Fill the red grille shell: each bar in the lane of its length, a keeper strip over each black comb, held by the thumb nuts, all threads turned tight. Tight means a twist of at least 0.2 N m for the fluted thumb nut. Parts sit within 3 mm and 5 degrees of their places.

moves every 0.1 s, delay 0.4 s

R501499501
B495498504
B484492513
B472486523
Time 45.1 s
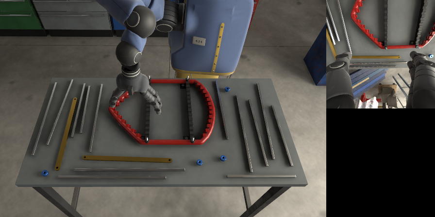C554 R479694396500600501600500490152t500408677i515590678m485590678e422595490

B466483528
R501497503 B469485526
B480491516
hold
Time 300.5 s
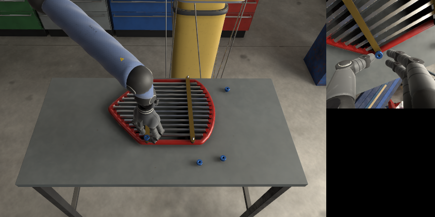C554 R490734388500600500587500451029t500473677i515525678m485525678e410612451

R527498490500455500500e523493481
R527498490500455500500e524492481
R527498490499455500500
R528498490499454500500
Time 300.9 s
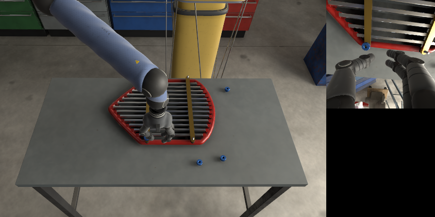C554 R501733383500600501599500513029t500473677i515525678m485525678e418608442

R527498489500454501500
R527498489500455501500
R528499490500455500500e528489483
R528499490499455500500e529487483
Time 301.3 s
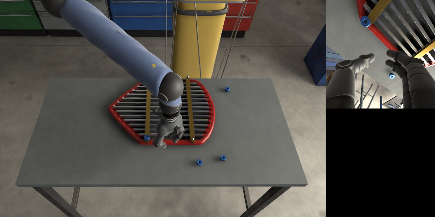C554 R512733379500600500570500571029t500473677i515525678m485525678e428605434

R528497489499455500500
R527498490500455500500
R527498490500455500500
R527500490500454500500
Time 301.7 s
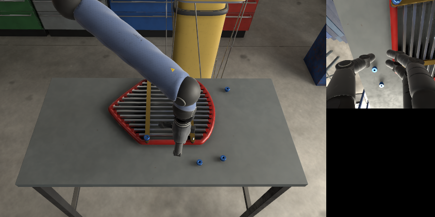C554 R524733374500600501510499599029t500473677i515525678m485525678e440601427

R528502490500455500500e533489488
R526509490499458500500e536494487
R523519492499462500500
R515524495499474500500
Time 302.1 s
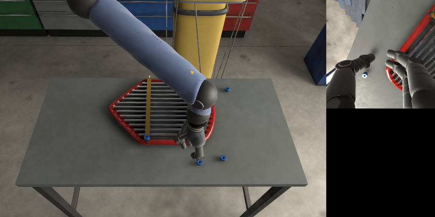C554 R535733369500600501447499585029t500473677i515525678m485525678e453595420

R507523497500488500500
R502515500
hold
R501498501
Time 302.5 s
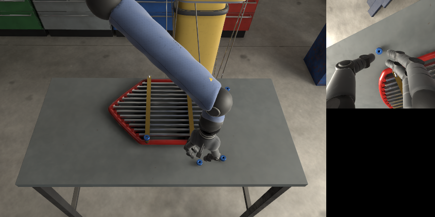C554 R545739365499600500409499541029t500473677i515525678m485525678e468592415

R501498502499500500500
hold
R501499501
R501505500500500499500
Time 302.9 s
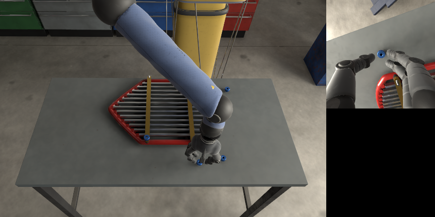C554 R546745364499600501407499536029t500473677i515525678m485525678e472596414

R501513500
R500515501
R500513502
R501508502
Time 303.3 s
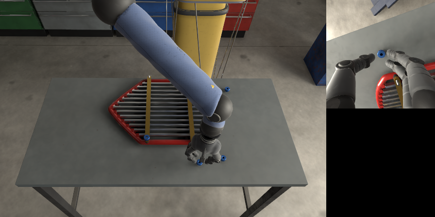C554 R546745364500600500407500536029t500473677i515525678m485525678e471596414

R501504501
hold
R501500501
hold
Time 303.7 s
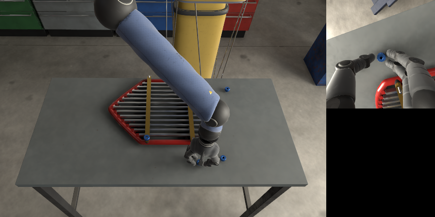C554 R545751364500600500407500536029t500473677i515525678m485525678e472600415

hold
Rt500504500i500496500m500496500
Rt500505500i500494500m500494500
R500498501t500505500m500494500
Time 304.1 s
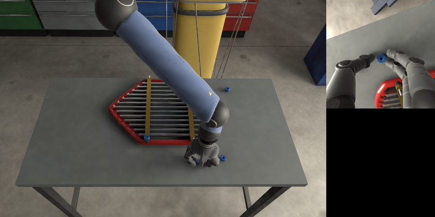C554 R546752364500600500407500536029t500473677i515525678m485525678e472601415

Rt500505500i500494500m500494500
Rt500505500i500494500m500494500
Rt500501500i500494500m500499500
Rt500505498i500497498m500495498
Rt500516493i500489495m500487495
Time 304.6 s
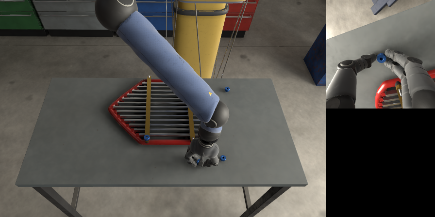C554 R545752364500600500407500536019t500478677i515520678m485520678e472602415

Rt500526488i500482492m500480491
Rt500525488m500479491
Ri500483492m500478490
Ri500482492
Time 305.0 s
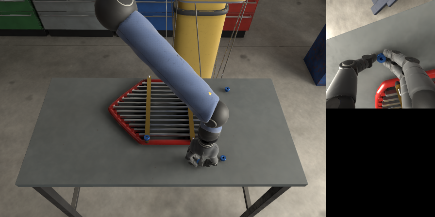C554 R545752364500600500407500536014t500480677i515516679m485517679e472601415

Rt500524488m500477490
Rt500525488
Rt500525487m500476489
Rt500526487i500481492
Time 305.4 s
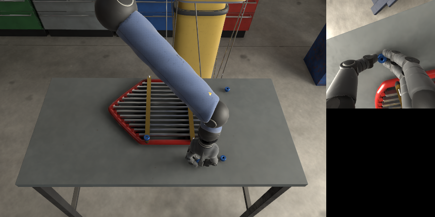C554 R545752364500600500407500536009t500483676i515514677m485517678e472602415

hold
hold
R501497501
R501493501
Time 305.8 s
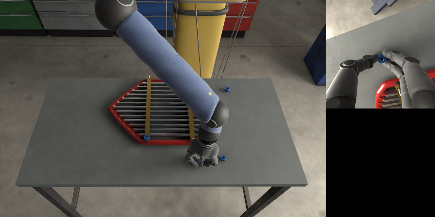C554 R545752364500600500407500536009t500483676i515514677m485517678e472602415

R501482501
R501472503500497500500
R499462510500487500500
R497459518500476501500
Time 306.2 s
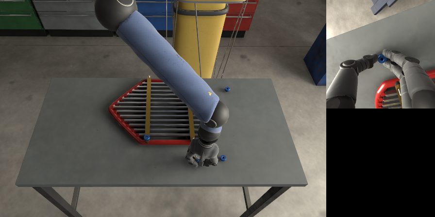C554 R545752364500600500407500536009t500484675i515514677m485517678e472601415

R496467524500466501500
R495481529501459501500e495469501
R494493531501455501500e493480502
R494497531501455501500e488495504
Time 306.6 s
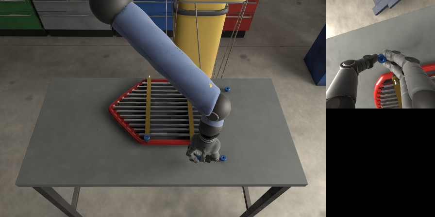C554 R545742366501600500404501528009t500484675i515514677m485517678e469594415

R494501530501457501500e490496503
R495502527500461500500
R497503521500469500500
R497509517500478501500
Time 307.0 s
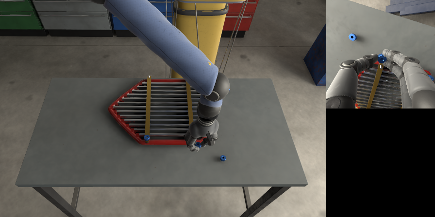C554 R543733377500600499404500473009t500484675i515514677m485517678e465580416

R499504508500488501500
hold
R501499501
hold
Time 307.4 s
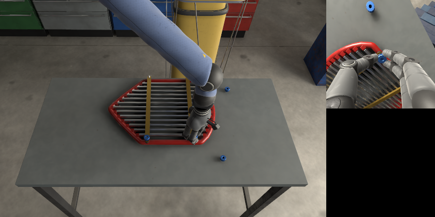C554 R540734388500600499433499426009t500484675i515514677m485517678e462577417

hold
hold
R501500501501494500500
R501502501501488499500
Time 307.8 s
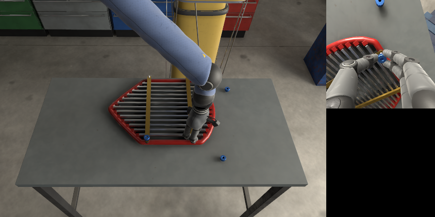C554 R539736390499600499441499419009t500483675i515514678m485516678e463577417

R501502501501491499500
R500502501m500475488
R501501501
R501501502
R501501501
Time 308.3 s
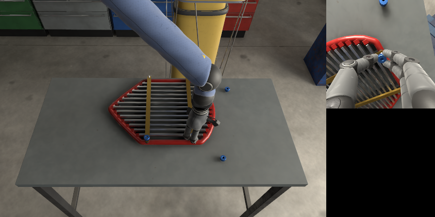C554 R539736390500600500448500414009t500483675i515514678m485516678e463577417

R501502501
hold
hold
hold
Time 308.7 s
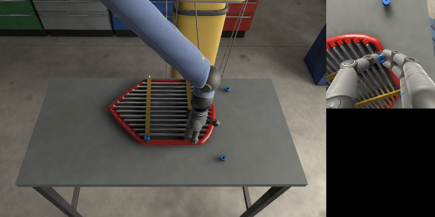C554 R539737390500600501451501413009t500483675i515514678m485516678e463577416

R501501501
R501503501
R501503502
R501502502499503500500
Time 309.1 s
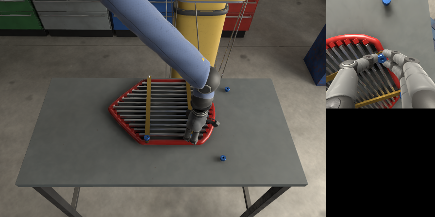C554 R539738390500600501451501413009t500483675i515514678m485516678e464578416

R501501501499511500500
R501499501500521500500
R502499501500535500500
R502499501500547500500
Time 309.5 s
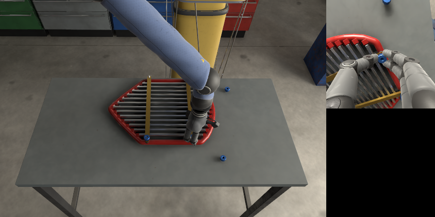C554 R539740390500600501450501413009t500484675i515514678m485516678e464579416

R501499500500553500500e489521504
R501499500500554500500
R501499501500553500500
R501500501500552499500
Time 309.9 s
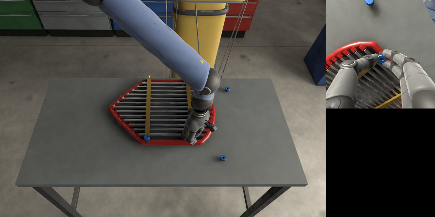C554 R540740389500600500421500438009t500483676i515514677m485516678e461583417

R500500501500551499500
R500499501500551500500e491519505
R500499501500551500500
R501499501500551500500
